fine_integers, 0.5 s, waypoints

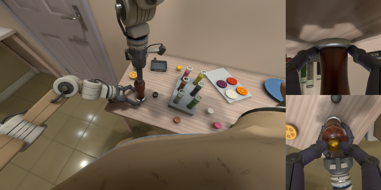R 346 -87 160, 0 0 -100, -98 20 0, 17, tips 0 -17 146, 0 17 146. L 346 -79 18, 0 -79 -61, 100 -1 1, 49, tips 0 33 146, 0 -33 147. Base. Head -18 59. Camera 88 -20 471, 49 -16 -86, -30 -95 0
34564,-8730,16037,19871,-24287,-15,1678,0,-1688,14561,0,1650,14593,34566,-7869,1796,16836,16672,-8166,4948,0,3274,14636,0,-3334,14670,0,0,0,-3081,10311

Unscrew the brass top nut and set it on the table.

34503,-8686,16101,29792,-10034,29,201,0,-693,14160,0,361,14092,34545,-7837,1387,16875,16750,-8153,4653,0,3258,14657,0,-3056,14653,6,-6,2,-3082,10294
